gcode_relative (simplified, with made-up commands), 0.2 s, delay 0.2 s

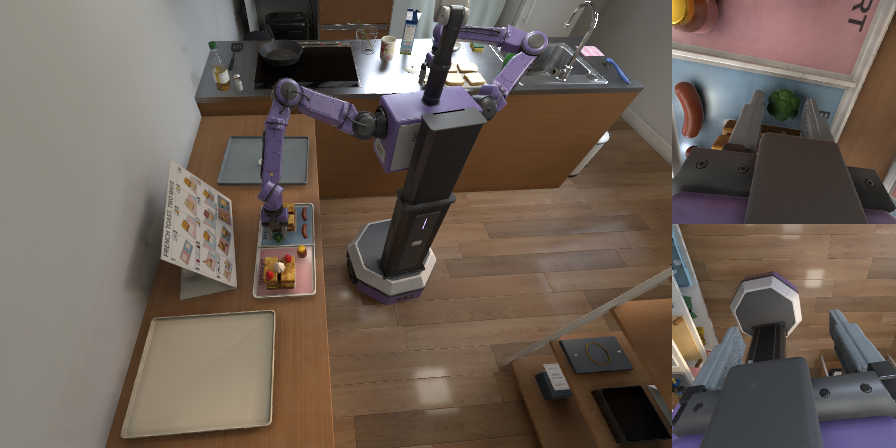R 379 -191 278, 0 0 -100, 0 -100 0, 94. L -142 625 34, -15 3 -99, 19 98 0, 42. Base. Camera -865 604 1044, 57 -17 -80, -25 -97 2

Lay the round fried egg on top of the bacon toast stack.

T2 G91 G1 X0.1 Y0.1 Z24.3
